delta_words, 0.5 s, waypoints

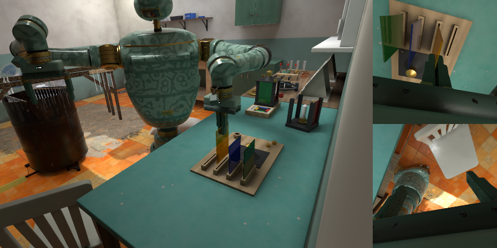R -465 184 686, 0 100 0, -98 0 -17, 110. L 104 316 638, 2 100 -2, -80 3 60, 2. Base. Camera 477, -2 41 91, 100 6 0

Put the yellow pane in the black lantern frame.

R right 0 tipaway 0 L right 106 up 62 away 93 tipaway 1 cw 3 close 2 B500500500
